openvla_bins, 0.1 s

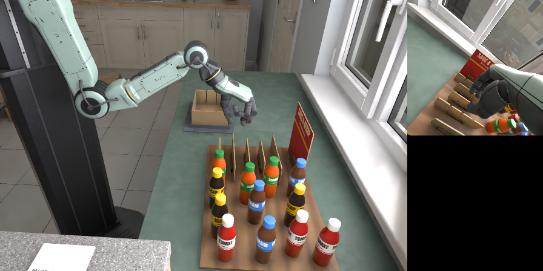R 112 -55 985, 4 83 55, 100 -1 -6, 22, tips 20 35 149, 31 76 150, 8 77 150, -13 48 79. Base. Camera 1467, 1 -83 -55

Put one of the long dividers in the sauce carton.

128 131 131 128 128 128 48 128 128 128 128 128 128 128 128 128 128 128 128 128 128 128
